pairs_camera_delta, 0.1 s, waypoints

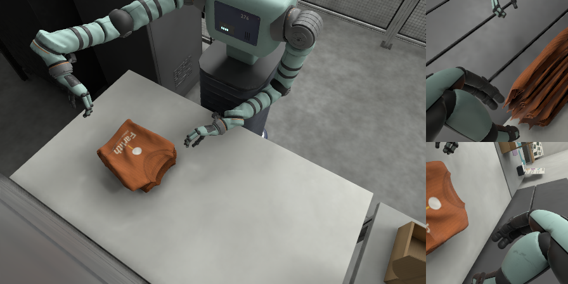R -424 -104 922, -20 80 57, 86 42 -29, 46, tips 13 10 104, 18 69 105, 3 69 105. L -88 8 1130, -65 69 31, 52 11 85, 34, tips 12 -16 105, 18 -62 105, 4 -63 105. Base. Camera 1028, 2 -53 -85

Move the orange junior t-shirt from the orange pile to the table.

R: position x=+0 y=+0 z=+0 rotation rx=-0.2 ry=-0.1 rz=-0.2 grip=-1 thumb thumb_x=+0 thumb_y=-1 thumb_z=+0 index index_x=+0 index_y=+0 index_z=+0 middle middle_x=+0 middle_y=+0 middle_z=+0 | L: position x=-10 y=-7 z=-2 grip=-10 thumb thumb_x=+0 thumb_y=-5 thumb_z=+0 index index_x=+0 index_y=+4 index_z=+0 middle middle_x=+0 middle_y=+4 middle_z=+0 | base forward=+0 left=-1 turn_left=+0.0
